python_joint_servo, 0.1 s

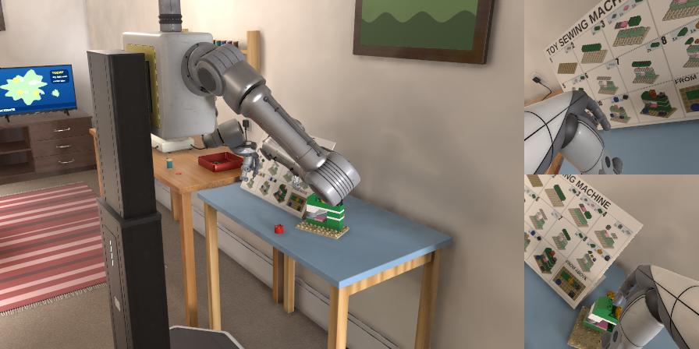R joints 24 48 -68 136 4 -79 74, 445 -126 161, -1 7 -100, 98 21 1, 29, tips 15 20 122, 16 82 123, 7 47 80, -10 43 71. L joints 51 44 -107 134 12 -106 142, 412 158 113, 0 0 -100, -87 -50 0, 29, tips 15 -19 122, 17 -81 123, 7 -47 80, -11 -44 71. Torso joints 816. Base. Camera -512 -1299 687, 53 79 -31, 83 -56 -1
right.servo_j([0.411, 0.839, -1.182, 2.377, 0.068, -1.382, 1.290])
right.gripper.move(0.029)
right.move_thumb(0.015, 0.020, 0.122)
right.move_index(0.016, 0.082, 0.123)
right.move_middle(0.007, 0.047, 0.080)
right.move_ring(-0.010, 0.043, 0.071)
left.servo_j([0.890, 0.769, -1.867, 2.340, 0.216, -1.843, 2.486])
left.gripper.move(0.029)
left.move_thumb(0.015, -0.019, 0.122)
left.move_index(0.017, -0.081, 0.123)
left.move_middle(0.007, -0.047, 0.080)
left.move_ring(-0.011, -0.044, 0.071)
torso.move(0.816)
base.move(0.000, 0.000, 0.000)

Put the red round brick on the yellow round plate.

right.servo_j([0.319, 0.749, -1.288, 2.330, -0.129, -1.455, 1.351])
right.move_thumb(0.015, 0.019, 0.122)
right.move_index(0.017, 0.081, 0.123)
right.move_middle(0.007, 0.048, 0.080)
left.servo_j([0.889, 0.768, -1.868, 2.337, 0.214, -1.840, 2.486])
left.gripper.move(0.028)
left.move_index(0.017, -0.082, 0.123)
torso.move(0.817)
